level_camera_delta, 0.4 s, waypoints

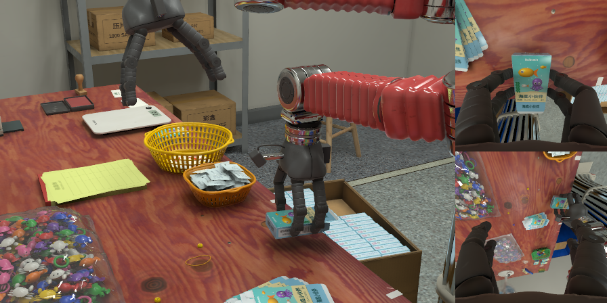R -87 243 868, 26 94 -23, 90 -15 40, 126, tips 18 -74 147, 18 74 146, -18 74 146, -18 -74 147. L 120 487 875, -2 100 0, -24 -1 97, 52, tips 18 34 146, 18 -34 147, -18 -34 146, -18 34 146. Camera 541, 0 38 92, 100 1 0

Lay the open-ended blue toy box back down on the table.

R500500500500500499500t500500500i500500500m500500500r500500500 L498533505501498498485t500495499i500509498m500508499r500491498
